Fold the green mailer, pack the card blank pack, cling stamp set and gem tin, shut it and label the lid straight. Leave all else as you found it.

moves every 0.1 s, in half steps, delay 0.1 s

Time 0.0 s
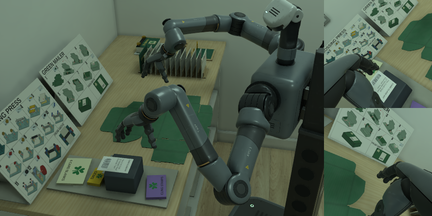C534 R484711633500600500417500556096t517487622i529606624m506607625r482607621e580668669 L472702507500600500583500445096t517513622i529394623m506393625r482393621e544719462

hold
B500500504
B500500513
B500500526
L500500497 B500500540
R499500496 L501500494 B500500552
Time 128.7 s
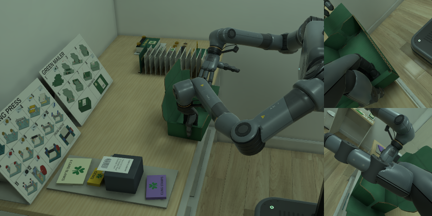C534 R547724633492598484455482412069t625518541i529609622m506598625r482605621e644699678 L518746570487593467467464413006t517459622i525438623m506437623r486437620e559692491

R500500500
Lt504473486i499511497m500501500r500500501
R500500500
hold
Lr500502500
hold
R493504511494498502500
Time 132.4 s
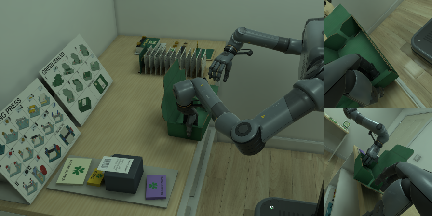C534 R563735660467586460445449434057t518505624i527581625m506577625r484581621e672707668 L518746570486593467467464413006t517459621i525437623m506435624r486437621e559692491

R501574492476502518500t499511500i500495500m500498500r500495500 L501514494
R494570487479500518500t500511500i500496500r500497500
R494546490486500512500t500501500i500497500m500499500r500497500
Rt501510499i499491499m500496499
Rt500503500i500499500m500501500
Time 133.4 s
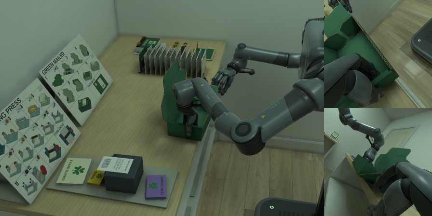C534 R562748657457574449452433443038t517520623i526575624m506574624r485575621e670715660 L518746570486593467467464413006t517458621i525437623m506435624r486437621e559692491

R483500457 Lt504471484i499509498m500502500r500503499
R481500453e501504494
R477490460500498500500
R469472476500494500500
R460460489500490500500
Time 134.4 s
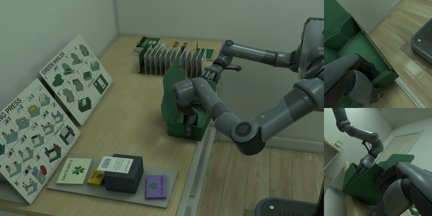C534 R544734644463571440462430440039t517519623i526575624m506574624r485575621e651715663 L518746570486593467467464413006t517458621i525437623m506435624r486437621e559692491

R468472456498478501500
R470480449500474500500 L502514496
R475490451500480500500m500501501
R480504454500490500500 L501514494
R486514462 L502514496
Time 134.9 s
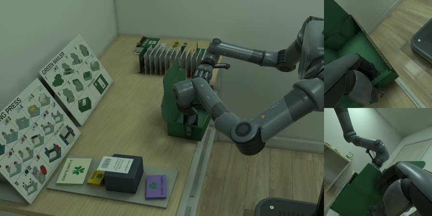C534 R537730632474571434474429434039t517519623i526575624m506575625r485575621e639714663 L518746570486593467467464413006t517458621i525437623m506435624r486437621e559692491

R489520468m500501500
R489520475
R493514485i500500501 L501514494
Rm500499500
Ri500501501m500500501
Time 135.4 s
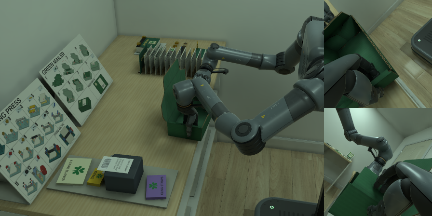C534 R535733627474570434474429435039t517519623i526574625m506575625r485575621e637716661 L518746570486593467467464413006t517458621i525437623m506435624r486437621e559692491

R497504497m500499500 Li499508499
R496506495503500497500m500500499
R496510493507500496500
R495512491512500495500e500492513
R495512491515500496500m500500501
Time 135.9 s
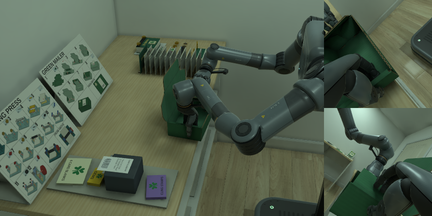C534 R535734626475573436473431432039t517519623i526574625m506575624r485575621e637716661 L518746570486593467467464413006t517458621i525436623m506435624r486437621e559692491

R496512493515500496500
R496512493513500494500
R496514493513500494500i500500499
R496514493512502495500
R496514493512500495500m500501500
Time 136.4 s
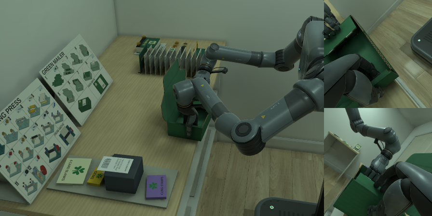C534 R535737625478581446470442424039t517519623i526575625m506575625r485575621e637713664 L518746570486593467467464413006t517458621i525436623m506435624r486437621e559692491

R496514495513500494500
R496514495513500494500
R496514495512500495500 L502514496
R496512495512500495500
R497510497m500498500
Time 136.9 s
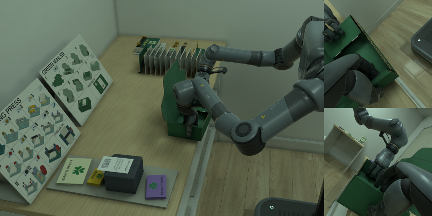C534 R534739624482587454468451419040t517519623i526575624m506576624r485575621e636712665 L518746570486593467467464413006t517458621i525436623m506435624r486437621e559692491

Ri500499501
hold
hold
hold
R498518501513500494500t500502500i500498499m500499500r500497500 Lt506471483r500502500
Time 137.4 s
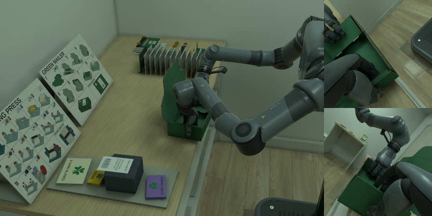C534 R534740623482588456467452418040t517519623i526575625m506576624r485575621e635712665 L518746570486593467467464413006t517458621i525436623m506435624r486437621e559692491

R498528501527500488500t500505500m500500501r500494500
R497524500533500486500i500499500m500501500r500498500
R496516498532502489500t500504500r500500499
R496512498532502489500t500504500r500501500
R496508498531500487500
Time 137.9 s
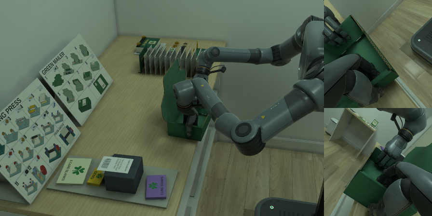C534 R534744624491597478464476410035t517524624i526575625m506577625r485574621e632709668 L518746570486593467467464413006t517458621i525436624m506435624r486437621e559692491

R493506495531500487500t500503500
R495508494529500488500t500503500
R496506498519500492500t500503500
hold
R500502503493500504500t500502500
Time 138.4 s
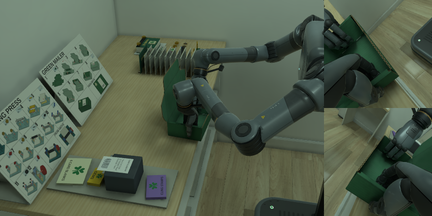C534 R534745624500600500463500407030t517529623i526575625m506577624r485575621e625704669 L518746570486593467467464413006t517458621i525436624m506435624r486437621e559692491

R501502504484500506500t500503500
R499502506480500507500
R499502506480500507500t500498500
R499500506481500508500t501511496i499491498m500496499r500497499
R501502504481500508500t502524490i499483496m500492498r500495499
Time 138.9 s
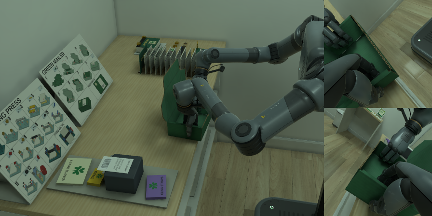C534 R534745624494598484463482409028t517531623i526575625m506576624r485575621e630707669 L518746570486593467467464413006t517458621i525436624m506435624r486437621e559692490

R501502504480500507500t504533485i498478494m500489497r500494499
R498500501480500507500r500495499
R497498497488500505500i499482495r500495499
Rm500493498
Rr500495499
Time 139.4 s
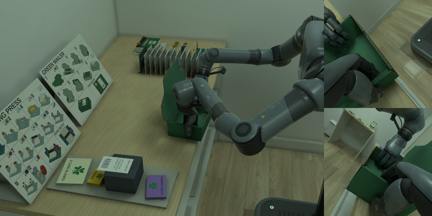C534 R534746625489595472464470412015t517537621i525568624m506570623r485571621e633709668 L518746570486593467467464413006t517458621i525436624m506435624r486437621e559692490

Rr500495499
hold
Rm500496499
Rm500497499r500496499
R496498493500500500500t505528486 Lt505472484r500503499
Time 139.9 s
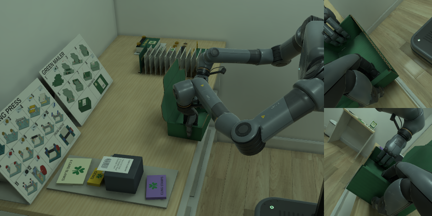C534 R534746625489595472464470412013t517538621i525566624m506568623r485569620e633709668 L518746570486593467467464413006t517458621i525436624m506435624r486437621e559692490

R495498491512500495500t505531485i499483494m500494498
R494498487524500491500r500496499
R493500485531498487500t506531485
R494502484533498486500m500495499
R496504485534500487500t506532483i499485495
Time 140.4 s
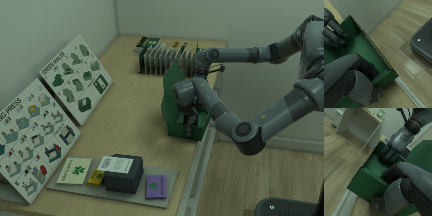C534 R534746625497600492463491408012t516537622i525564623m506566622r486567620e627705669 L518746570486593466467464413006t517458621i525436624m506435624r486437621e559692490

R497504487529500488500t506533483r500498500
R497506490519500492500
Rt507534482i499487496m500498500
R499504496497498500500
R500504497490498503500
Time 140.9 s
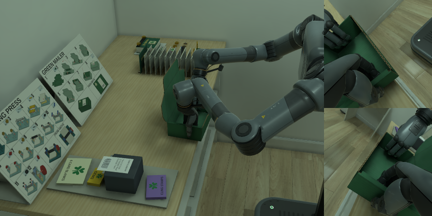C534 R534746624502600505462506407012t516536623i525563622m506565622r486566620e623703669 L518746570486593467467464413006t517458621i525436624m506435624r486437621e559692490

R499504498485500504500
R499502498484500506500
R500502497484500506500
R500500497484500506500
R499500496484500506500m500497499r500497499
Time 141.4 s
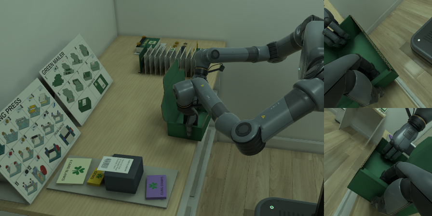C534 R534746625496599490463489408009t517539622i525563623m506565622r486566620e628706669 L518746570486593466467464413006t517458621i525436624m506435624r486438621e559692490

R498498494484500506500t507533482i499485496m500494499
R498496494484498506500
R496496493482498507500r500497499
R496496493482500507500t506531483i499486495m500495498r500498500
R499496493484500506500
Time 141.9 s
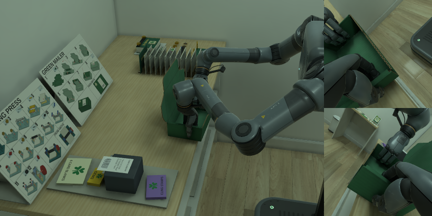C534 R534745625491597476464474411004t517542621i525561623m506563623r486565620e632708668 L518746569486593466467464413006t517459621i525436624m506435624r486438621e559692490

R498496491491500505500r500497500
Rt507530484r500496499
Rm500494498
Rr500495499
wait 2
R498510494482498507500t506528485i499487495
R500522497469498510500t506526487i499488496m500495497
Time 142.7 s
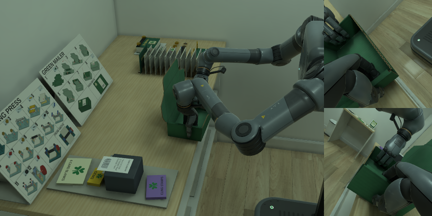C534 R534745625488595472465469412004t517542621i525561623m506563623r486565621e634710667 L518746569486593466467464413006t517459621i525436624m506435624r486438621e559692490

R499522496477500506500
R499526493491500502500t506524488i499488496
R499530493t505523489i499488496
R499536493t504524489i499486496m500496499
Rr500495499
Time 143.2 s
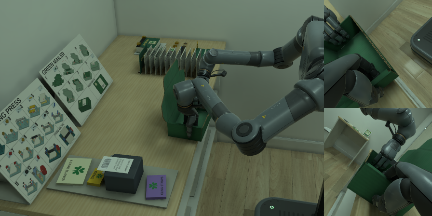C534 R534747626484591461466458416005t517542621i525563623m506564623r486566621e634711666 L518746569486593466467464413006t517458621i525436624m506435624r486438621e559692490

hold
hold
R495526491500498497500t504521491i499487496m500496499 L494512502509500495500t504473486m500501500r500501500
R494516490505496496500t503518493i499488497m500497499r500495499 L491510502519498492500t504476488i500507499
R491510486510496494500t503516494i499490497m500498499r500496499 L488510505524496491500t503478490m500500501
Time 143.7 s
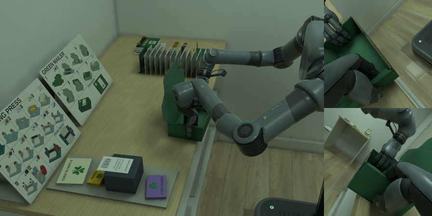C534 R534747626485592464466461414005t516543621i525563623m506565623r486566621e634711666 L518746569489596473467471410006t517458621i525436624m506435624r486437621e560693488

R490506485516496492500t503515494 L487508506525496489500t503480491i500506499m500499501
R490504485525498489500t503514495i499492498r500496499 L488508507528496490500t503481491i500504499m500499500
R493504485531500487500m500499500r500497499 L491508511528494490500t502482492i500503499m500503498r499500500
R496504485534500487500t502514495i500494498 L493506511528496490500t502483492i500502499
R495506488534498487500r500499500 L495506512526496491500t502483493
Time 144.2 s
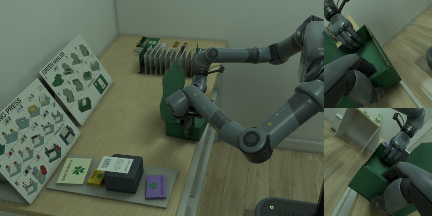C534 R533746625494599484464483408005t517541622i525561623m506564623r486563620e630707669 L516746569497600493469493405006t517459621i525438624m506436624r486436621e564696485

R497506490521498490500i500496499r500499500 L496506514518498493500i500501500m500500499
R498506491507500496500t502515494r500499500 Lt502484493
Rt502515494m500501500 L500506513503500500500
R498508494i500497499r500499500
hold
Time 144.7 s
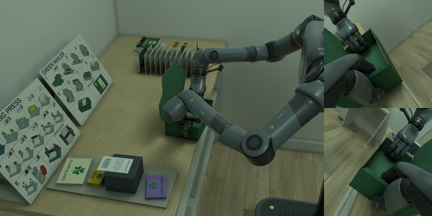C534 R533746625499600497464497407006t516540622i525561623m506564623r486562620e625704669 L515746570500600503470503405006t517459621i525437624m506436623r486435622e566697484

R497508490 L502506512 B501500499
Rr500499500 Lm500500501 B506500499
B517500500
Rr500499500 L499506511t503484494m500502500r500503499 B530500500
Lm500502499r500503499 B542500501
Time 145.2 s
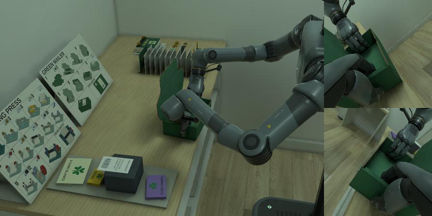C534 R530746626498600498464497407007t516539622i525561623m506564623r486561621e623704670 L511746571500600503470503405006t517459621i525437624m506435624r486435622e562698485

Lm500501499r500503499 B551500501
Ri500498500 Lr500503499 B558500501
L499506511r500503499 B563500501
Lr500503499 B565500501
Lr500503499 B563500501
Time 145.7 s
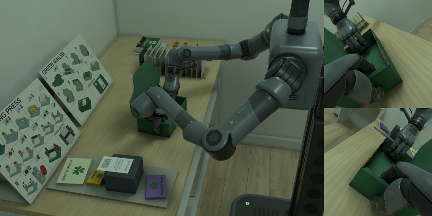C534 R497746635499600498464497407007t517539622i525561624m506564623r486561621e589704679 L478746580500600503470503405006t517459621i525437624m506436623r486435622e529697493

R496506493 B559500501
R498506491r500501500 B553500501
B545500501
Rr500499500 Lr500503499 B534500501
B522500500
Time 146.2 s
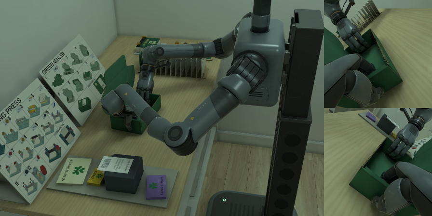C534 R472746641499600497464497407007t517539622i525561624m506564623r486562621e566704685 L454746586500600503471503404006t517459621i525437624m506436623r486435622e507697499

Lm500500501 B510500500
Rr500501500
hold
Lr500503499
Rr500498499 Lm500502498r500503499
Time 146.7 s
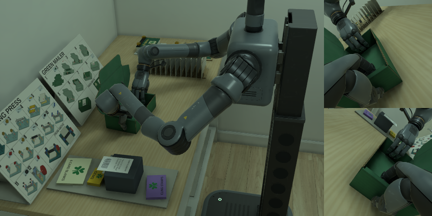C534 R468746642499600498464497407007t516540622i525561624m506564623r486562621e560704687 L450746587500600503471503404006t517459621i525437624m506435624r486435622e501697501

Lr500503499
Lm500501499r500503499
Lr500503499
Lr500503499
Rr500499500 Lr500503499
Lr500503499
R504506489499496498500t503516494 L514506507502498499500r500503499
R511506485 L524506504502496499500r500503499
R523506481499492498500r500500501 L540504495502492499500m500500501r500503499
R532506476497488500500 L556504489502490499500r500503499
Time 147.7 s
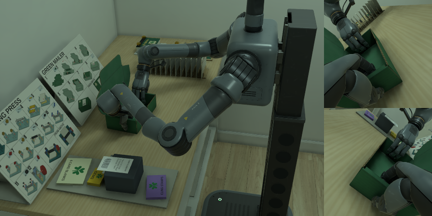C534 R470746642499600498466497406007t516540622i525561624m506564623r486561621e562704687 L452746586500600503473503404006t516459621i525437624m506436623r486435622e504698497

R538506474498488501500 L562504487502490499500r500503499
R538506474499488498500r500501500 L562504487502490499500m500502498r500503499
R529506476499490498500 L550504492502492499500r500503499
R520506481499492498500 L536504496500494497500m500501499r500503499
R511506485r500499499 L521504503r500503499
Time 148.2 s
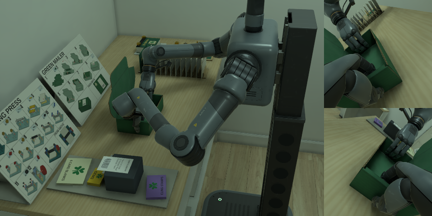C534 R478746638499600497474497403007t515540622i525561624m506564623r486562621e566705688 L465746581499600503482503402006t516459621i525437624m506436623r486435621e513699486

hold
hold
Rt503513495i500498499r500499500 Lt503487495r500502499
Rt501505499i500499500 Lt501495498m500500501r500501500
Rt500499500i500501500r500501500 Lt500501500i500499500m500499500r500499500
Rt500499500m500502500r500502500 Lt500501500i500498500
